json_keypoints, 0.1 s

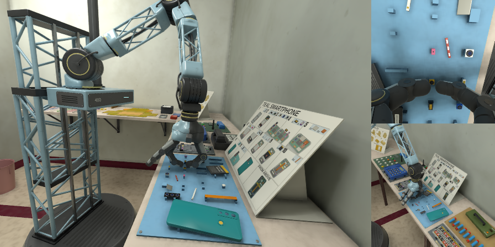R 596 -114 17, -3 -1 -100, -97 -23 4, 7, tips 0 -16 158, 30 125 157, 0 14 160, -30 119 162. Camera 740 -684 314, -25 94 -22, 96 27 6
{"arm": {"points": [600.6, -112.7, 137.3, 609.5, -111.0, 16.9, 583.4, -117.1, 17.9], "thumb": [0.0, -16.2, 157.9], "index": [30.3, 124.5, 156.8], "middle": [0.0, 13.9, 160.3], "ring": [-30.3, 119.3, 161.7]}}

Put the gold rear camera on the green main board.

{"arm": {"points": [600.8, -112.7, 131.7, 609.9, -111.0, 11.3, 583.7, -117.1, 12.2], "thumb": [0.0, -16.8, 157.3], "index": [30.3, 124.7, 156.7], "middle": [0.0, 14.4, 160.6], "ring": [-30.3, 123.4, 157.8]}}
